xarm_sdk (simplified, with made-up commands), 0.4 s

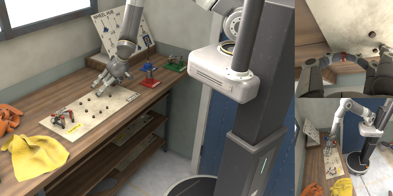R 625 210 31, 37 11 -92, -10 99 7, 7, tips 0 -17 158, 30 108 169, 0 13 160, -30 103 173. Base. Camera -490 849 768, 66 -52 -54, -61 -80 2
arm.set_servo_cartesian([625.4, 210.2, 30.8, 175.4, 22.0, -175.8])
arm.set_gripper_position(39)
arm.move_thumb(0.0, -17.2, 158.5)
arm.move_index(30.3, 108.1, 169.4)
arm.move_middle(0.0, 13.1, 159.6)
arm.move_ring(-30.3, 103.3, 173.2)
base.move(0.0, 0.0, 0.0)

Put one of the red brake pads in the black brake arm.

arm.set_servo_cartesian([610.1, 205.1, 61.7, 176.6, 12.4, -165.7])
arm.set_gripper_position(0)
arm.move_thumb(0.0, -9.4, 154.1)
arm.move_index(30.3, 98.5, 175.2)
arm.move_middle(0.0, 2.2, 153.8)
arm.move_ring(-30.3, 108.7, 169.8)
